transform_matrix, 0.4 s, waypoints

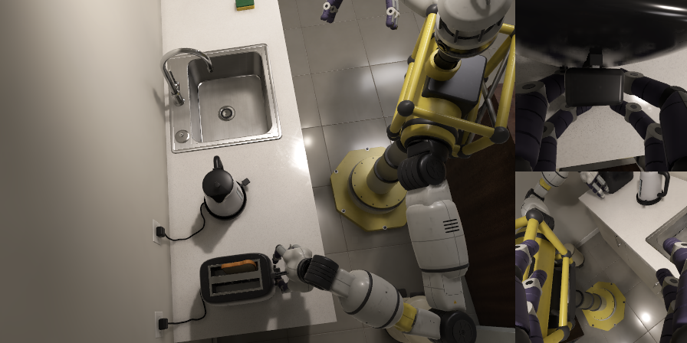R 391 -51 471, -10 79 -60, 95 -9 -29, 202, tips 29 -117 235, 29 116 235, -29 116 235, -29 -116 235. L 363 796 39, 36 -3 -93, 47 -86 21, 29, tips 29 28 234, 29 -27 234, -29 -28 235, -29 28 235. Camera 316 952 1527, 18 -31 -93, -93 -36 -6
right matrix: 0.282 0.954 -0.103 0.391 0.600 -0.092 0.795 -0.051 0.749 -0.286 -0.598 0.471; gripper: 0.202; thumb: 0.029 -0.117 0.235; index: 0.029 0.116 0.235; middle: -0.029 0.116 0.235; ring: -0.029 -0.116 0.235
left matrix: 0.806 0.470 0.360 0.363 0.513 -0.858 -0.026 0.796 0.296 0.206 -0.933 0.039; gripper: 0.029; thumb: 0.029 0.028 0.234; index: 0.029 -0.027 0.234; middle: -0.029 -0.028 0.235; ring: -0.029 0.028 0.235

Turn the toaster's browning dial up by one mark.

right matrix: 0.283 0.954 -0.103 0.391 0.600 -0.092 0.795 -0.051 0.748 -0.286 -0.598 0.471
left matrix: 0.806 0.468 0.363 0.364 0.510 -0.860 -0.024 0.796 0.301 0.205 -0.931 0.040; gripper: 0.015; thumb: 0.029 0.019 0.235; index: 0.029 -0.020 0.235; middle: -0.029 -0.019 0.235; ring: -0.029 0.019 0.235
